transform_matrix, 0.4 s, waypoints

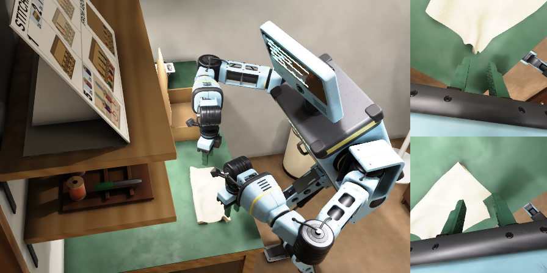R 468 -121 69, -1 2 -100, -64 -77 -1, 45. L 469 134 63, 0 -1 -100, -95 -31 1, 30. Base. Camera 904 947 1255, -27 -68 -68, -94 32 5
right matrix: 0.766 -0.643 -0.006 0.468 -0.643 -0.766 0.017 -0.121 -0.015 -0.009 -1.000 0.069; gripper: 0.045
left matrix: 0.307 -0.952 -0.005 0.469 -0.952 -0.307 -0.008 0.134 0.006 0.007 -1.000 0.063; gripper: 0.030
base: 0.000 0.000 0.000

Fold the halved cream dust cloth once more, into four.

right matrix: 0.976 -0.220 -0.004 0.484 -0.220 -0.976 0.013 -0.120 -0.007 -0.012 -1.000 0.065
left matrix: 0.175 -0.985 -0.006 0.464 -0.985 -0.175 -0.006 0.163 0.005 0.007 -1.000 0.081
